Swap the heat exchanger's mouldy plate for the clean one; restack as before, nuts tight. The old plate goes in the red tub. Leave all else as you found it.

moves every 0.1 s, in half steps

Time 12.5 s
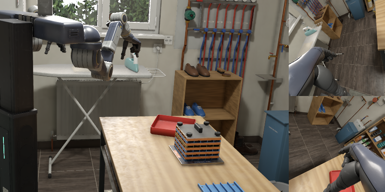C516 R485596771500600500567500574072t515488623i515605624m506544575r490540566l479539560e454602701 L382596775500600499434500425096t515512623i521394624m504394625r487393622l472396602e318606749

R534506481500506498500
R557510467498510496500e532514487
R575514452496514494500e544520481
R592518438496518492500e553524473
R602522425494520492500e559530463
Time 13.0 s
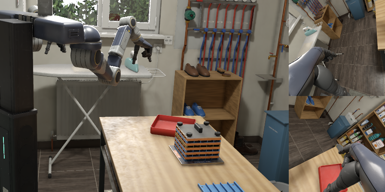C516 R505600760506600497576498565072t515488623i515605624m506544575r490540566l479539560e464607697 L382596775500600499433500425096t515512623i521394624m504394625r487393622l472396602e318606749

R610526409494520490500e563534456
R613530395492522490500e565538446
R611532381490526492500e564538436
R603534367490526492500e560538427
R594536358488524492500e552542419
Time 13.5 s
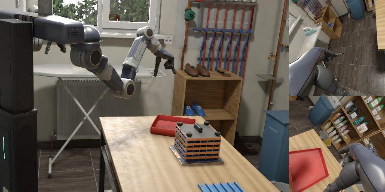C516 R535609728512598487588495547072t515488623i515605624m506544575r490540566l479539560e481617681 L382596775500600499434500425096t515512623i521394624m504394625r487393622l472396602e318606749

R580536352488524494500e544540417
R566536350488524496500e534538415
R550534353488524498500e522536413
R536534359488522498500e512532416
R521532366488520500500e504530422
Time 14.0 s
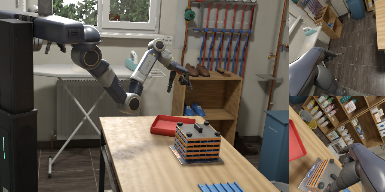C516 R550619689511596474596496528072t515488623i515605624m506544575r490540566l479539560e489628657 L382596775500600499434500425096t515512623i521394624m504394625r487393622l472396602e318606749

R511530378490518502500e498528430
R503524394492516502500e492524438
R496522410494512502500e487520448
R492518424496510502500e487516458
R491514440496508502500e489512468
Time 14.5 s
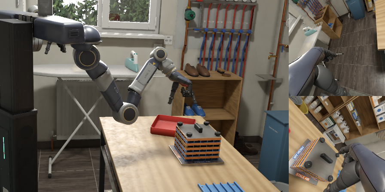C516 R550625664506594467599499516072t515488623i515605624m506544575r490540566l479539560e487634641 L382596775500600499434500425096t515512623i521394624m504394625r487393622l472396602e318606749

R491508458496506502500e493508478
R493506474498504502500e494504488
Re498502494
hold
hold
hold
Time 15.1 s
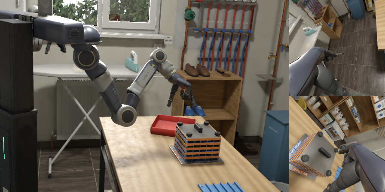C516 R549626659504594466599500514072t515488623i515605624m506544575r490540566l479539560e485635638 L382596775500600499434500425096t515512623i521394624m504394625r487393622l472396602e318606749

hold
R500498496
R498498496
R498498496
hold
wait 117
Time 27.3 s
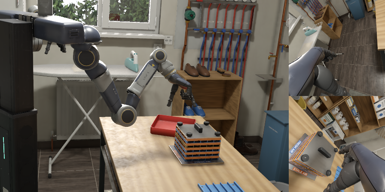C516 R549626659504594466599500513072t515488623i515605624m506544575r490540566l479539560e485635637 L382596775500600499434500425096t515512623i521394624m504394625r487393622l472396602e318606749

R504510486496494498500t500505502i500490502
R509522474490486498500t500512501i500483498
R515540454484474498500t500511501i500484497
R524554437478464493500t500511499i500487489
R526562429476460491500t500509495i501488485
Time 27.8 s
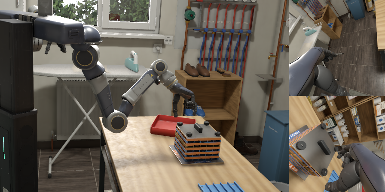C516 R554635648516588455594500535047t515502624i515584618m506544575r490540566l479539560e476640631 L382596775500600499433500425096t515512623i521394624m504394625r487393622l472396602e318606749

R524558431476460489500t500512488i501489487
R517544446482470490500t500512484i501491493
R511528464488480492500t500511487i500498498
R506514482t500506497i501496499m500500499
Rt500510500i502488496m500500497r500500498l500500498
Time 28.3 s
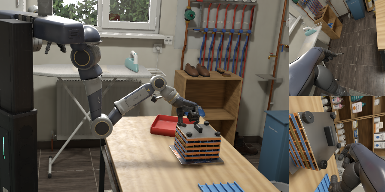C516 R559644637531581450585500553025t516518609i517573607m506544574r490540566l479539560e463645628 L382596775500600499434500425096t515512623i521394624m504394625r487393622l472396602e318606749

R498500498500500500500t501502498i500499500m501500500r500499500l501500500
R498500498t500499497m500500501r500499500
Rt500496497i499506502r500500501l500500501
R498504500492500496500t501501499
R498510500484500492500t501502500
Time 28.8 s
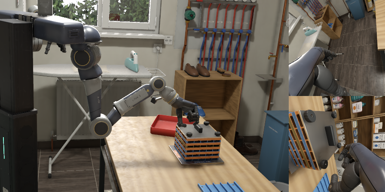C516 R558644637533578447585500553023t516520606i517572608m506544575r490540566l479539559e462645628 L382596775500600499434500425096t515512623i521394624m504394625r487393622l472396602e318606749

R498516500476500485500
R498520500470500481500t500501500
R498522502467500479500
R498524500467500479500
R498526500467500479500
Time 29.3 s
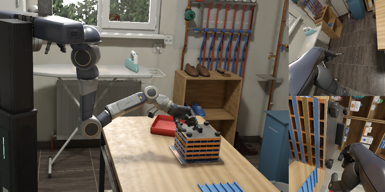C516 R559649637544553428585500552022t517521606i517572608m506544575r490540566l478539560e450647630 L382596775500600499434500425096t515512623i521394624m504394625r487393622l472396602e318606749

R498526500469500479500
R498524500472498483500
R498518500480498490500
R500510498490500494500
hold
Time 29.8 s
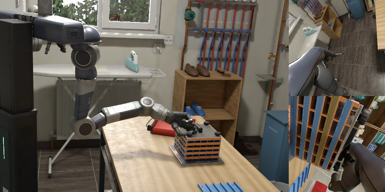C516 R559653637550534420585500553022t517521606i517572608m506544575r490540566l478539560e443647630 L382596775500600499434500425096t515512623i521394624m504394625r487393622l472396602e318606749

hold
Rt500504500i500496500
Rt500505500i500495500
Ri501495500
Ri501495500
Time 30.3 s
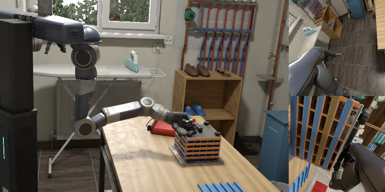C516 R559653637550534420585500553015t517526606i517568608m506544575r490540566l478539560e443647630 L382596775500600499434500425096t515512623i521394624m504394625r487393622l472396602e318606749

Ri501495500
Rt500501500i500495500
R498500498t501503500i500501500
Rt501504500
Rt501504500i500501499
Rt501503498i501493497m500500499r500500499
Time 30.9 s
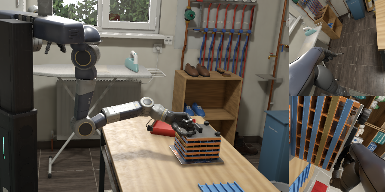C516 R559653637550534420585500553011t517530607i518567608m506544575r490540566l478539560e443647630 L382596775500600499434500425096t515512623i521394624m504394625r487393622l472396602e318606749

Rt501513494i503483492m500500497r500500497l501500498
Rt502521488i505476486
R500500498500498500500t503524486i505475484m500500497r500500497l501500497
R498502498500492500500t503525486i505475484m500500497r500500497
R498500498500486500500t503526485m500500497r500500497l501500497
